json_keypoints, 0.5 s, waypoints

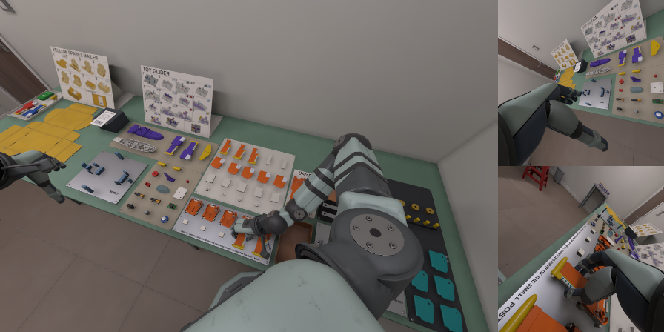R 292 -114 25, -5 13 -99, 79 61 4, 32, tips 12 15 105, 20 60 105, 5 60 105, -9 36 47. L 520 213 389, 0 0 -100, -100 0 0, 81, tips 13 10 103, 18 -89 104, 3 -89 105, -11 -90 102. Base. Head -31 54. Camera 116 -38 748, 50 -30 -81, -52 -85 0
{"right": {"points": [297.8, -130.3, 143.4, 271.2, -130.1, 23.5, 312.2, -98.2, 25.8], "thumb": [11.9, 15.4, 104.6], "index": [19.7, 59.8, 105.0], "middle": [4.9, 60.3, 104.8], "ring": [-8.9, 35.8, 46.7]}, "left": {"points": [520.2, 212.7, 508.9, 469.6, 212.7, 389.0, 570.2, 212.7, 388.8], "thumb": [12.6, 10.3, 103.3], "index": [17.8, -89.0, 104.3], "middle": [3.4, -89.5, 105.3], "ring": [-10.6, -90.1, 102.1]}, "base": [0.0, 0.0, 0.000], "head": [-0.549, 0.948]}

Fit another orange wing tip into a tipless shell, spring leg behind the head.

{"right": {"points": [297.9, -130.4, 143.0, 269.0, -131.8, 23.0, 314.7, -96.3, 25.5], "thumb": [11.9, 11.3, 104.7], "index": [19.8, 63.8, 105.2], "middle": [4.9, 64.2, 105.0], "ring": [-8.9, 35.4, 47.4]}, "left": {"points": [520.4, 212.7, 508.8, 469.9, 212.8, 388.8, 570.5, 212.8, 388.7]}}
